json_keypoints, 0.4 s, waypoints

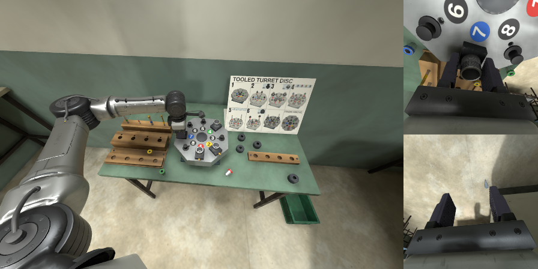R 322 -411 263, 0 0 -100, 62 -79 0, 61. L 457 376 119, -1 1 -100, -74 -67 0, 40. Base. Head 40 54. Camera 216 47 630, 46 38 -80, 64 -77 0
{"right": {"points": [322.2, -411.0, 383.3, 297.4, -379.2, 263.3, 347.0, -442.6, 263.3]}, "left": {"points": [457.6, 374.9, 238.6, 434.1, 355.8, 118.6, 479.2, 396.1, 118.6]}, "base": [0.0, 0.0, 0.000], "head": [0.696, 0.934]}

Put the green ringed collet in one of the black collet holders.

{"right": {"points": [322.2, -411.0, 383.4, 297.4, -379.2, 263.4, 347.1, -442.7, 263.4]}, "left": {"points": [456.8, 375.4, 277.1, 433.4, 356.1, 157.1, 478.5, 396.5, 157.1]}, "base": [0.0, 0.0, 0.001], "head": [0.694, 0.935]}
